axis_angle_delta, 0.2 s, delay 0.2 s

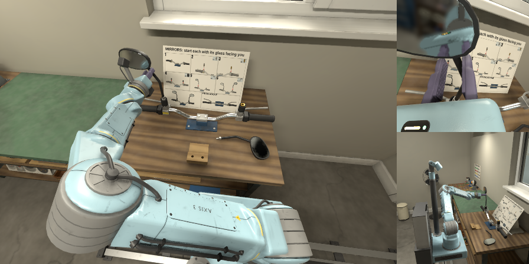R 517 433 298, 99 -14 4, -15 -86 49, 24. Base. Camera 13 193 648, 58 7 -81, 12 -99 0

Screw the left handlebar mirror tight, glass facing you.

position: -3.6 -0.2 0.7; rotation: -0.67 0.43 0.60 13.7; gripper: 0.0
base: 0.0 0.0 0.0
